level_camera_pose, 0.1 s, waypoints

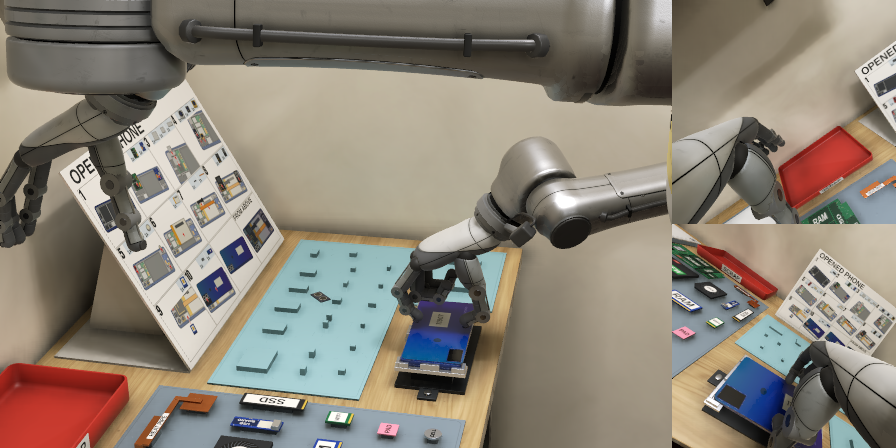R 119 684 1266, -3 100 -3, -96 -2 26, 29, tips 14 19 122, 17 81 123, 7 47 80, -11 43 71. L -257 426 988, 0 100 0, 97 0 -23, 104, tips 9 10 133, 25 -112 135, 6 -113 135, -11 -113 131. Base. Camera 736, -1 39 92, 100 2 0
R530671566497600497404498526029t500500500i500500500m500500500r500500500 L436606497500600500597500477104t500500500i500500500m500500500r500500500 B500500500

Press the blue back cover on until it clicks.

R530672567498600500403498526019t500509501i501489498m500500497r500501498
